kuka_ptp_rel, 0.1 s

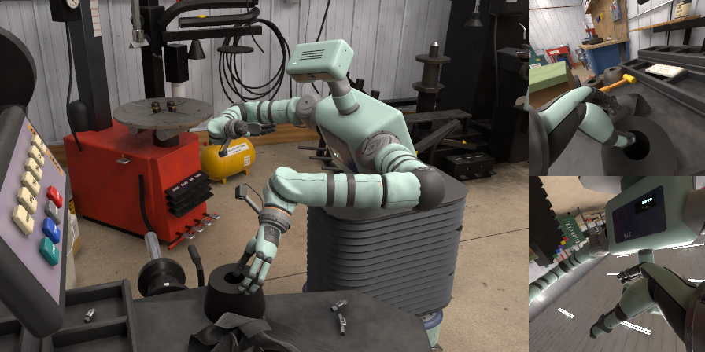R joints 77 68 -47 120 -8 64 -37, 443 -28 940, 14 91 39, -99 15 1, 81, tips 13 -10 103, 18 89 104, 3 90 105. L joints 73 100 -43 98 -157 88 -82, 663 543 848, 59 2 -81, -9 -99 -8, 46, tips 13 -10 105, 18 -69 105, 4 -69 105. Torso joints 39. Camera 878 1278 1403, -30 -86 -41, -95 33 1

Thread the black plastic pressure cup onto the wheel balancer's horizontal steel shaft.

L: PTP_REL {A1 -0.58, A2 -0.65, A3 -0.25, A4 -0.22, A5 -0.61, A6 -0.56, A7 0.88}
L: GRIP(46.2)
